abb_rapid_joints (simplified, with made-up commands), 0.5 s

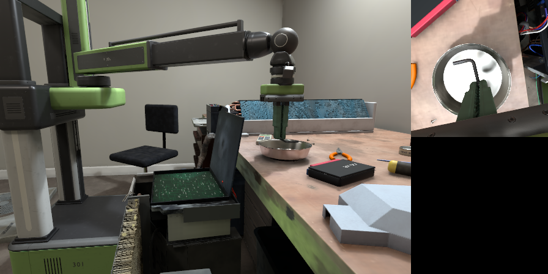R joints 37 331 0 -90 53, 729 -513 748, 0 0 -100, -100 0 0, 5. Torso joints 504. Camera 445 -1186 873, 10 98 -18, 100 -10 -1
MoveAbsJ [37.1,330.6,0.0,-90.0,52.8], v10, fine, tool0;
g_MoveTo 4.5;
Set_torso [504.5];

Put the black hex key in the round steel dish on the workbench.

g_MoveTo 0.4;
Set_torso [463.8];
